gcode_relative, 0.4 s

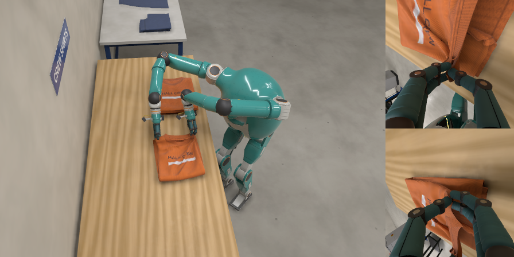R 540 -256 884, 33 42 -84, -51 -67 -53, 0, tips 0 -4 142, 12 8 145, -12 8 144. L 369 -135 886, 22 43 -88, -37 -80 -48, 0, tips 0 5 141, 12 -5 144, -12 -6 145. Base. Camera 1420 797 2375, -52 -46 -72, -68 73 3

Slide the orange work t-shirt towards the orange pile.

T1 G91 G1 X-4.8 Y-5.8 Z-8.8 A0.1 B-0.7 C0.2 S0.0
T2 G91 G1 X-4.8 Y-6.4 Z-8.8 A0.9 B-0.2 C0.0 S0.0
